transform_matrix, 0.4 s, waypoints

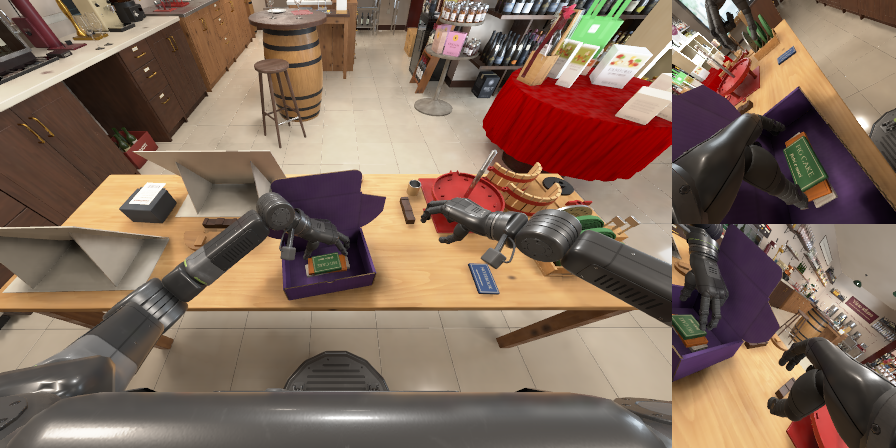R 418 -258 1001, 28 20 -94, 77 53 34, 51, tips 15 14 124, 24 80 126, 6 80 125, -10 40 66, -21 39 60. L 408 29 893, 1 0 -100, -18 98 0, 96, tips 16 12 123, 24 -105 125, 7 -106 125, -10 -40 66, -22 -39 59. Base. Head 0 52. Camera 67 -2 1464, 62 0 -78, 0 -100 0
right matrix: -0.571 0.772 0.280 0.418 0.821 0.534 0.201 -0.258 0.005 0.344 -0.939 1.001; gripper: 0.051; thumb: 0.015 0.014 0.124; index: 0.024 0.080 0.126; middle: 0.006 0.080 0.125; ring: -0.010 0.040 0.066; little: -0.021 0.039 0.060
left matrix: -0.983 -0.183 0.008 0.408 -0.183 0.983 -0.003 0.029 -0.007 -0.004 -1.000 0.893; gripper: 0.096; thumb: 0.016 0.012 0.123; index: 0.024 -0.105 0.125; middle: 0.007 -0.106 0.125; ring: -0.010 -0.040 0.066; little: -0.022 -0.039 0.059
base: 0.000 0.000 0.000
head: 0.000 0.900

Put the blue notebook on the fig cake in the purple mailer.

right matrix: -0.568 0.775 0.278 0.418 0.823 0.533 0.198 -0.257 0.005 0.341 -0.940 1.002; gripper: 0.052; thumb: 0.015 0.013 0.124
left matrix: -0.983 -0.185 0.001 0.408 -0.185 0.983 -0.003 0.029 -0.001 -0.003 -1.000 0.922; little: -0.021 -0.040 0.059
base: 0.000 -0.001 0.000
head: 0.010 0.888
